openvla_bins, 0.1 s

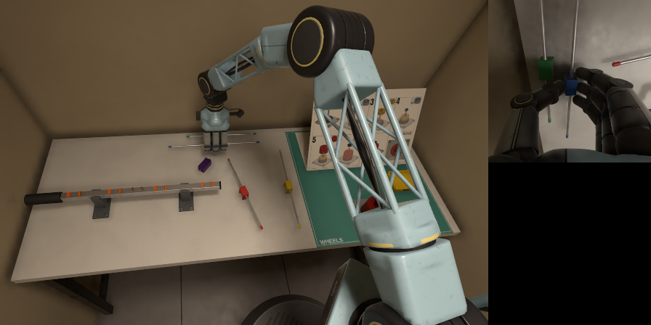R -113 -80 1139, -8 62 78, 14 78 -60, 18, tips 0 -19 175, 30 18 177, 0 22 178, -30 18 177. Base. Camera 929, 8 -58 -81

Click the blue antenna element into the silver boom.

128 125 125 128 128 128 3 128 127 129 128 128 128 128 128 128 128 128 128 128 128 128
